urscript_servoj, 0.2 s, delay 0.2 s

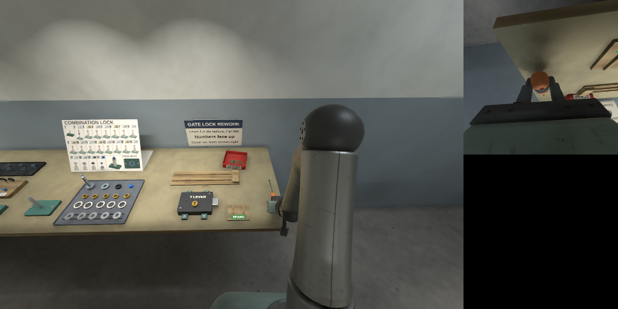R joints 4 33 -5 142 -14 -34 6, 475 -49 44, 61 0 -80, 0 100 0, 32. Torso joints 530. Camera 16 151 750, 76 1 -65, 1 -100 0
servoj([0.0745, 0.5808, -0.0905, 2.4865, -0.2356, -0.5849, 0.1097])
rq_move(180)
set_torso([0.530])

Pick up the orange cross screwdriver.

servoj([0.2226, 0.4278, 0.0602, 2.4241, -0.4609, -0.2265, 0.2242])
rq_move(203)
